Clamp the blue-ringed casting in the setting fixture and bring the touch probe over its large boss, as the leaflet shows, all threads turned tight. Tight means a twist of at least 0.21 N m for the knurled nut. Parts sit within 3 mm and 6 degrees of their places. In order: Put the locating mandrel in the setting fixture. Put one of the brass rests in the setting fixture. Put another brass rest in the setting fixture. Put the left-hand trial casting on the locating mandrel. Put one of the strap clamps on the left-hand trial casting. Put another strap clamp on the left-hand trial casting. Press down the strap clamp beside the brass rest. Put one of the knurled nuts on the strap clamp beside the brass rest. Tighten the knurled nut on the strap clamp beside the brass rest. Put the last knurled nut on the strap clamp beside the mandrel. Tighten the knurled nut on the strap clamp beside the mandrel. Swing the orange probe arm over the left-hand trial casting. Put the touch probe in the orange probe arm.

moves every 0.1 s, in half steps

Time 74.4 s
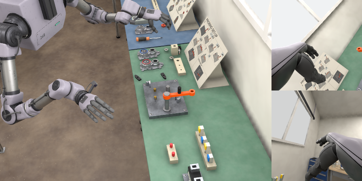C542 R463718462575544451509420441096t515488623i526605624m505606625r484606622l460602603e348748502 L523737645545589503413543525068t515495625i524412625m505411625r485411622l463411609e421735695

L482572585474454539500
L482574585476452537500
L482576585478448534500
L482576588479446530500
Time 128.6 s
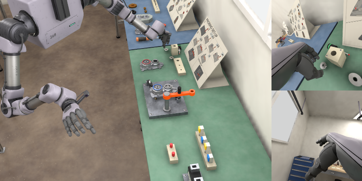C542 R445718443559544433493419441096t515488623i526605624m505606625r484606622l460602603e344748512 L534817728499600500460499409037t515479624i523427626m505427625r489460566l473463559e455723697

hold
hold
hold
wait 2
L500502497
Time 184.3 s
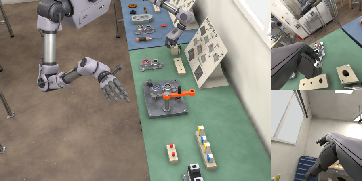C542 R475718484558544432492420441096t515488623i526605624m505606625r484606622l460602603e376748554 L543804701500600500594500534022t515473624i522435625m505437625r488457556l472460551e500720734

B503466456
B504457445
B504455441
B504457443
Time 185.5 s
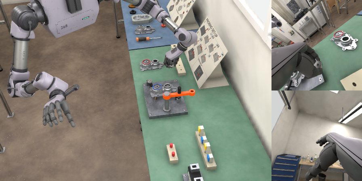C542 R421718454541544420479419445096t515488623i526605624m505606625r484606622l460602603e340748545 L538805649500600500599500512022t515473624i522435625m505437625r488457556l472460551e505720690

L500498503510488498500
L502496504524476494500
L503494505535466490500
L502494504539456489500
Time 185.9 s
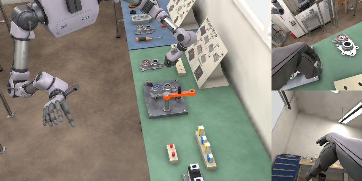C542 R421718454541544420479419445096t515488623i526605624m505606625r484606622l460602603e340748545 L538804651503598519595491530022t515473624i522435625m505437625r488457556l472460551e504721690

L499496502540452487500
L498496499540452484500
L497496495540450484500m500508497
L497496492539448483500
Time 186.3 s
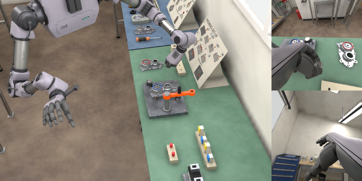C542 R421718454541544420479420445096t515488623i526605624m505606625r484606622l460602603e340748545 L538802652500587549576468557022t515473624i522435625m505437625r488457556l472460551e502724689

L496496489537446482500
L495496488535446480500
L494498482532446478500
L494498479530446478500
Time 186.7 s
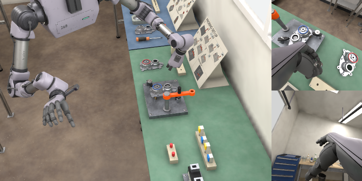C542 R421718454541544420479419445096t515488623i526605624m505606625r484606622l460602603e340748545 L536801649488573567542442570022t515472624i522435625m505437625r488457556l472460551e499729686

L494498476530446478500
L494498473528446477500
L492500469527444475500
L493500468525444474500
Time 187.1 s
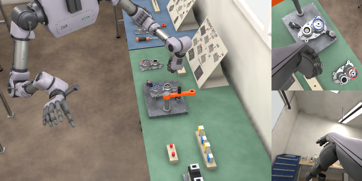C542 R421718454541544420479419445096t515488623i526605624m505606625r484606622l460602603e340748545 L534801643470562573501424565022t515472624i522435625m505437625r488457556l472460551e495736680

L495498466524444473500
L495498464522444472500
L496500462521444470500
L497500461519446469500
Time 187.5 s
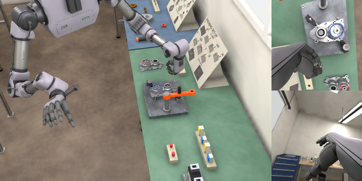C542 R421718454541544420479419445096t515488623i526605624m505606625r484606622l460602603e340748545 L533800635453559566460419544022t515472624i522435625m505437625r488457556l472460551e490743672

L497500458518444468500
L498500456515444468500
L500500457513446466500
L503498457512446465500
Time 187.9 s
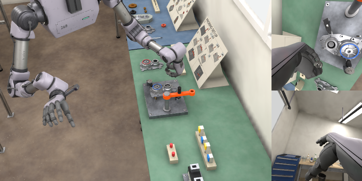C542 R421718454541544420479419445096t515488623i526605624m505606625r484606622l460602603e340748546 L532800625444566550429431511022t515472624i522435625m505437625r488457556l472460551e484749661

L504500456509446465500
L505500454507446464500
L505500454507446461500
L504500456504448461500
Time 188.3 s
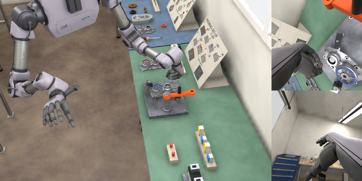C542 R421718454541544420479419445096t515488623i526605624m505606625r484606622l460602603e340748546 L533801615447579531415453475022t515472624i522435625m505437625r488457556l472460551e478753650

L507502456503446460500
L508502454501446459500
L508502457499450459500
L508502457497450458500
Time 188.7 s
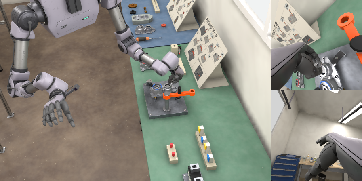C542 R421718454541544420479419445096t515488623i526605624m505606625r484606622l460602603e340748546 L536802605465593513421479442022t515472624i522435625m505437625r488457556l472460551e472755640

L508502460497450458500
L507502458496450456500
L506508463493456459500
L505510467492462464500
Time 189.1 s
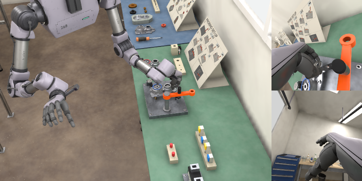C542 R421718454541544420479419445096t515488623i526605624m505606625r484606622l460602603e340748546 L538803596493600501443497418022t515472624i522435625m505437625r488457556l472460551e467755630

L504514480496476478500
L502518491498490490500
L502512501
hold
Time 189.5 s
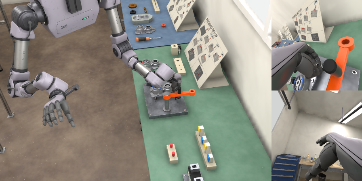C542 R421718454541544420479420445096t515488623i526605624m505606625r484606622l460602603e340748545 L539806594500600500449500414022t515472624i522435625m505437625r488457556l472460551e466754627

L500500500
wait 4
L502500501
hold
hold
Lt501482495i499511497
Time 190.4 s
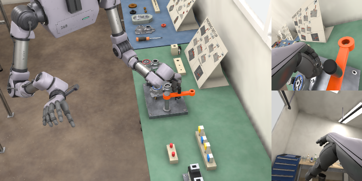C542 R421718454541544420479420445096t515488623i526605624m505606625r484606622l460602603e340748545 L539806594500600500449500414022t515472624i522435625m505437625r488457556l472460551e466754627

hold
L500502500
L500506500
L500508500
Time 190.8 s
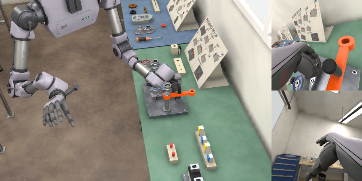C542 R421718454541544420479420445096t515488623i526605624m505606625r484606622l460602603e340748545 L539807594500600500449500414022t515473624i522435625m505437625r488457556l472460551e466754627

L501510498
L501510498
L500508500
L500506500
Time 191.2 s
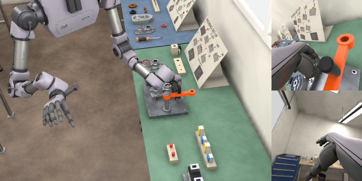C542 R421718454541544420479420445096t515488623i526605624m505606625r484606622l460602603e340748545 L539809594500600500449500414022t515473624i522435625m505437625r488457556l472460551e466754627

L500506500
L500506500
L499508502
L500508500
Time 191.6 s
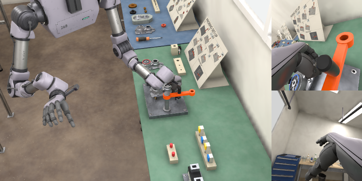C542 R421718454541544420479420445096t515488623i526605624m505606625r484606622l460602603e340748545 L539810594500600500449500414022t515473624i522435625m505437625r488457556l472460551e466754627

L500510500
L500510500
L499508502
L499506502
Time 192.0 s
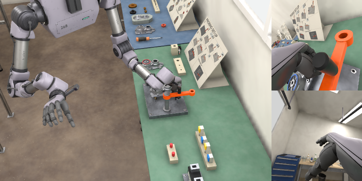C542 R421718454541544420479419445096t515488623i526605624m505606625r484606622l460602603e340748545 L540812594500600500449500414022t515473624i522436625m505437625r488457556l472460551e466754627

Lt503481495m500507498
L499500502
L499500502500500500500
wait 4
L500502503
L500504503
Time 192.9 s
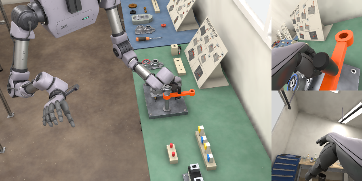C542 R421718454541544420479419445096t515488623i526605624m505606625r484606622l460602603e340748545 L540812594500600499449500414022t515473624i522436625m505437625r488457556l472460551e466754627

hold
L499506502500506500500
L499506502500538500500
L499506502500572500500
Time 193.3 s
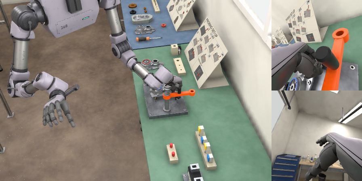C542 R421718454541544420479420445096t515488623i526605624m505606625r484606622l460602603e340748545 L540812594500600499433500426022t516473624i522436625m505437625r488457556l472460551e464755629

L499506502500590500500
L499506502500594500500
L499506502500594497500
L499506502498594499500
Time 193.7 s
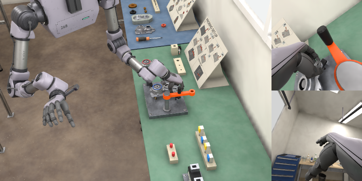C542 R421718454541544420479420445096t515488623i526605624m505606625r484606622l460602603e340748545 L540812593500600500401500486021t517473624i522436625m505438625r488457556l472460551e456757645

L499506502500594500500
L499506502500592500500
L497506503498594499500
L497506503498594499500t500481494
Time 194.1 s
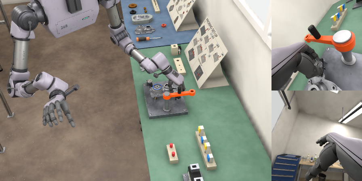C542 R421718454541544420479420445096t515488623i526605624m505606625r484606622l460602603e340748545 L539812593501600500414501552021t517473624i522436625m505438625r488457556l472460551e460755661

L497506503500596500500
L497506503500596500500
L497506503499592502500
L497504503500586503500
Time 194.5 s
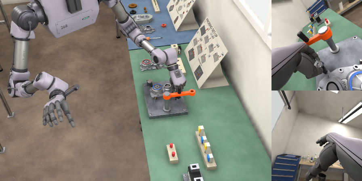C542 R421718454541544420479420445096t515488623i526605624m505606625r484606622l460602603e340748545 L539812593501600500468501595021t517472624i522435625m505437625r488457556l472460551e474748673

L499504502500556503500t499482495
L499504502499520502500
hold
hold
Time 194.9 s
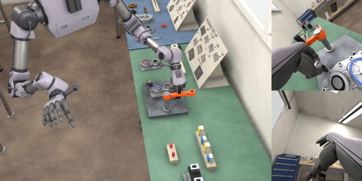C542 R421718454541544420479420445096t515488623i526605624m505606625r484606622l460602603e340748545 L539812593501600499484501599021t516472624i522435625m505437625r488457556l472460551e481746674

L500500500500500500500
hold
hold
hold
L500500500
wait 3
Lt499483495
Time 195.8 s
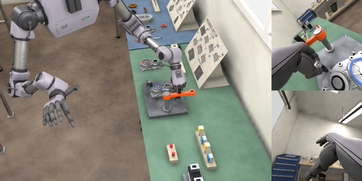C542 R421718454541544420479419445096t515488623i526605624m505606625r484606622l460602603e340748545 L539812593501600499484501599021t516473624i522435625m505437625r488457556l472460551e481746674

Lt500492498i500505499m500503499
Lt501500500i500499500m500500501
Lt500501500m500499500
hold
Lt500501500i500499500m500499499
Lt500501500i500499500m500498500
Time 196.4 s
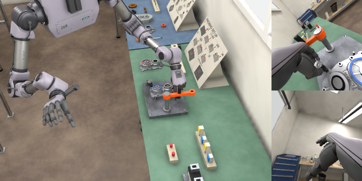C542 R421718454541544420479420445096t515488623i526605624m505606625r484606622l460602603e340748545 L539812593501600499484501599026t516475624i522433626m505435626r488457556l472460551e481746674

Lt500505500i501495500m500494500r500501501l500500501
Lt499506500i501493500m500491500r500502505l500501504
Li501495500m500493500r500501505
Lt500502500m500497500r500501505l500501504
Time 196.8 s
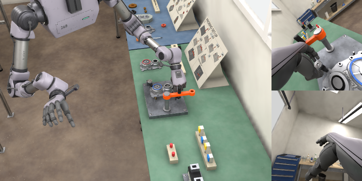C542 R421718454541544420479420445096t515488623i526605624m505606625r484606622l460602603e340748545 L539812593501600499484501599039t515480624i523427626m505426626r488458560l472461555e481746674

Lr500501505l500501504
Lr500501504l500501504
L499500502502518501500r500501504l500501503
L500502503502544501500l500501502
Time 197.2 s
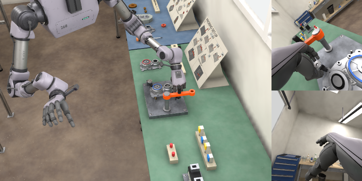C542 R421718454541544420479419445096t515488623i526605624m505606625r484606622l460602603e340748545 L539812594500600500493500600039t515480624i523427626m505426626r489460565l473462559e482746673

L503500503500560500500
L500498503500564500500
L499498502500556500500
L499498502502544501500
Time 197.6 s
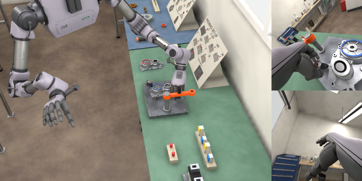C542 R421718454541544420479419445096t515488623i526605624m505606625r484606622l460602603e340748545 L539812594501600500535500594039t515480624i523427626m505426626r489460566l473462560e491744668

L499498502502526501500
L500500500499512502500
L500500500
L500500500502500501500
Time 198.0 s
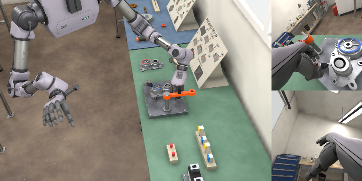C542 R421718454541544420479420445096t515488623i526605624m505606625r484606622l460602603e340748545 L539812594500600499543501590039t515480624i523427626m505426626r489460566l473462560e493743666

hold
hold
L495500512
L486500528
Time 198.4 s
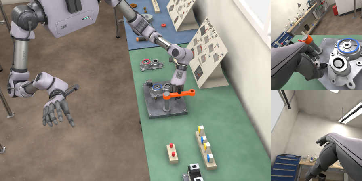C542 R421718454541544420479419445096t515488623i526605624m505606625r484606622l460602603e340748545 L538812596500600500543500590039t515480624i523427626m505426626r489460566l473462560e493743666

L483502538
L484502537
L494500532m500505499
L506500527m500506498
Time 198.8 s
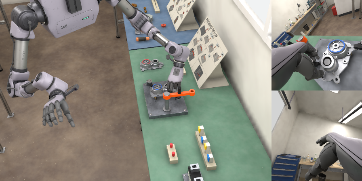C542 R421718454541544420479420445096t515488623i526605624m505606625r484606622l460602603e340748545 L535812603500600500543500590040t515480624i523427626m505425626r489460566l473462560e492740675

L517500517
L525500511m500504499
L536498505
L546496495m500504499
